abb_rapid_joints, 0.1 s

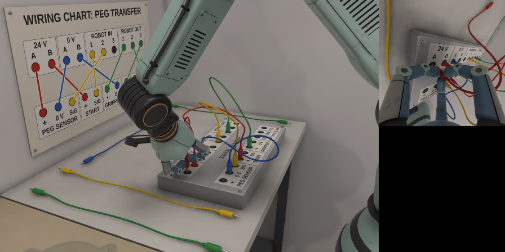R joints -12 26 114 -51 59 159, 401 -71 71, -5 -67 -74, -30 -70 65, 10, tips 0 -14 131, 11 6 130, -12 5 131. Torso joints 255. Base. Camera 139 612 436, 33 -87 -36, -94 -35 -1
MoveAbsJ [-12.4,26.0,114.2,-50.9,58.7,159.2], vmax, fine, tool0;
g_MoveTo 10.4;
Set_thumb [0.0,-13.6,131.1];
Set_index [11.3,5.7,130.5];
Set_middle [-12.3,5.5,130.5];
Set_torso [255.0];
Set_base [0.0,0.0,0.0];

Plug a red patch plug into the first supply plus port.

MoveAbsJ [-12.3,26.7,114.2,-51.2,58.3,159.7], vmax, fine, tool0;
g_MoveTo 0.0;
Set_thumb [0.0,-13.3,131.2];
Set_index [2.9,5.2,125.3];
Set_middle [-2.9,3.9,124.7];
